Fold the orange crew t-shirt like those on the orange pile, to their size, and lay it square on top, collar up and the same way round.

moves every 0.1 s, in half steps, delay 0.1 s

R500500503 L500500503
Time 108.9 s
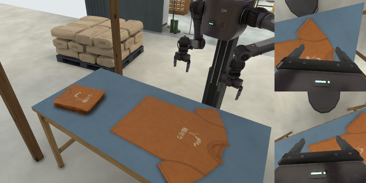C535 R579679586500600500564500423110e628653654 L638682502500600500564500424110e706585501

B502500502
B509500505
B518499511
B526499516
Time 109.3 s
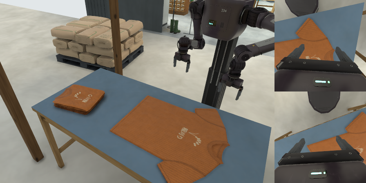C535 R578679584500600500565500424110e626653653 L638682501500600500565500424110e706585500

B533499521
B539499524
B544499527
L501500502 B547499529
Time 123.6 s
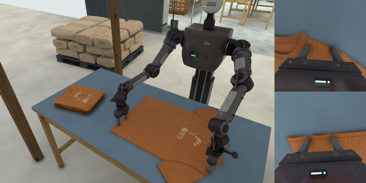C535 R466740503499600500557501582070e522672569 L596740413500600500443500418070e634636468

R501510502 L501510502
R501512502 L501514502
R503516501 L502516504
R503518501 L502518504
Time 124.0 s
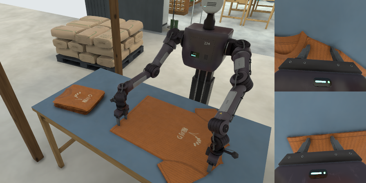C535 R466740503499600500557500582070e522672569 L596740413500600500443500418070e633637469

L501520502
hold
hold
R503512501 L502514504
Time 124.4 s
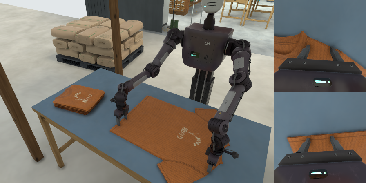C535 R466740503499600500557500582070e521672568 L596740413500600500443500418070e632637469

R501508502 L502508504
R501506502 L502506504
hold
hold
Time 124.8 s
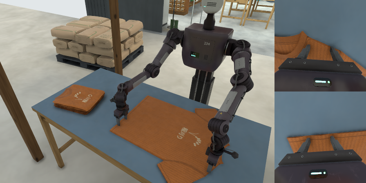C535 R466740503499600500557500582070e522672569 L596740413500600500443500418070e634637468

R504506503500498500490 L501506502500500500490
R504506503500498500490 L501506502500500500490
R501506502500500500490 L502506504498500501490
hold
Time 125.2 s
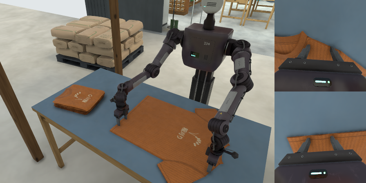C535 R466740503499600500557500582070e522672569 L596740413500600500443500418070e633637469

R504506503500500500490
R504506503500500500497 L500506500500502500497
hold
L501506502
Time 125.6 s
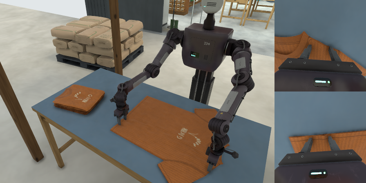C535 R466740503499600500557500582055e522672569 L596740413500600500443500418060e634636468

hold
hold
hold
hold
